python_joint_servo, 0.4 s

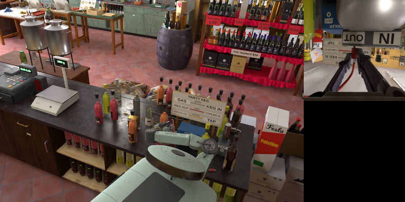R joints 2 116 -81 117 -134 109 -82, 653 377 260, 96 7 -28, -9 99 -5, 16. Torso joints 619. Base. Camera -467 -353 1306, 66 53 -54, 64 -77 3
arm.servo_j([0.039, 2.023, -1.416, 2.046, -2.343, 1.907, -1.436])
arm.gripper.move(0.016)
torso.move(0.619)
base.move(0.000, 0.000, 0.000)

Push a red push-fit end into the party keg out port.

arm.servo_j([0.040, 2.008, -1.425, 2.046, -2.327, 1.899, -1.435])
arm.gripper.move(0.000)
